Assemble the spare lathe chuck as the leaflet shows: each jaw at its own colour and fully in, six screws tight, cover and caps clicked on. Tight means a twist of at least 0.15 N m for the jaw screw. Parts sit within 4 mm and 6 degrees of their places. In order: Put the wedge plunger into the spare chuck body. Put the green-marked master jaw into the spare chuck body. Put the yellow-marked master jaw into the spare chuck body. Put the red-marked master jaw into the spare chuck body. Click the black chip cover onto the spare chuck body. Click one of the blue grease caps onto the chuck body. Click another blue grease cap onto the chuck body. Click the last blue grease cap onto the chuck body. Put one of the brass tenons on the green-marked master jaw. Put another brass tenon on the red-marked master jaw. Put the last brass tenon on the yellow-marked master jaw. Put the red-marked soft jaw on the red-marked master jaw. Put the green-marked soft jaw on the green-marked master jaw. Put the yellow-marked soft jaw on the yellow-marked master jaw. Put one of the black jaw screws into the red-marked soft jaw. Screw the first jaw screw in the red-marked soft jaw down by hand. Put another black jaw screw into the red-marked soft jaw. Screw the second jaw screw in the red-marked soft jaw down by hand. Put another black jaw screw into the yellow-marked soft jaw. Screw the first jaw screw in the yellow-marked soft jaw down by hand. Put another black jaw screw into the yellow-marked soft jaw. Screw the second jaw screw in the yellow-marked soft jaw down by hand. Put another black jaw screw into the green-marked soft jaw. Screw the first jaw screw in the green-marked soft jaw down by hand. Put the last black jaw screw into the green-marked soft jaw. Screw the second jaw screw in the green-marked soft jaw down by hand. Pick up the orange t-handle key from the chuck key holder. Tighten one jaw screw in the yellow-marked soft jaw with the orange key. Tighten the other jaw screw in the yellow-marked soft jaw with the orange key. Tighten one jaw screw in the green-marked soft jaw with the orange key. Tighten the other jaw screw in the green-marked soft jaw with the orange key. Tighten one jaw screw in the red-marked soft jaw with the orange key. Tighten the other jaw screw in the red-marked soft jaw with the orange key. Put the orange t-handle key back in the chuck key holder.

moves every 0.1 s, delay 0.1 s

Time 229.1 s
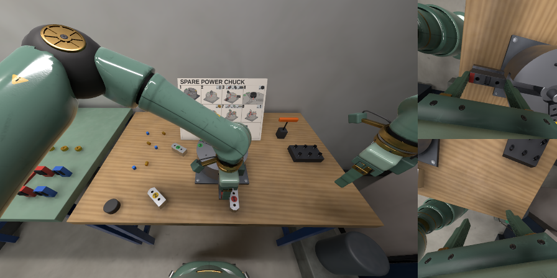C546 R597588298500600500587500550080e638538237 L513611303500600501502499600076e452518304

L501497504
L500497504
L500497504
L500497503
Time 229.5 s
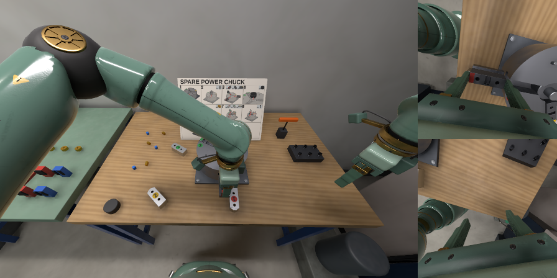C546 R597588298500600500587500550080e638538238 L513611305500600502502498600076e451518304

L500498502
L500498502
L500499502
L500498503
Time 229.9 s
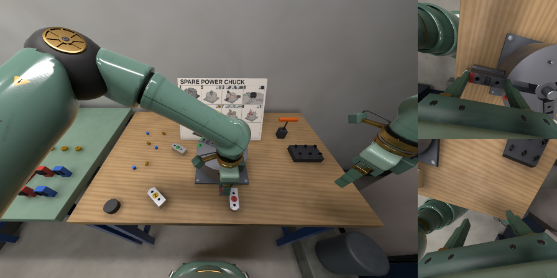C546 R597588298500600500587500550080e638538237 L514611307500600502502498600076e451519304

L499498504
L500498505
L500498503
hold
